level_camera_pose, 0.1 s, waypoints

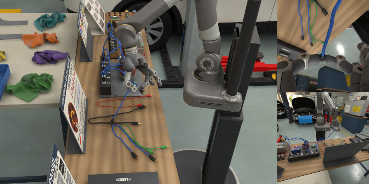R 40 927 1272, 26 91 -33, 78 1 63, 9, tips 0 -18 158, 30 95 176, 0 14 160, -30 94 176. Base. Camera 1171, 2 60 80, 100 -3 0
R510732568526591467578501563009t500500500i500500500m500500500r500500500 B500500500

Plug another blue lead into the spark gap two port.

R517727575529594481555500583000t500515492m500476485
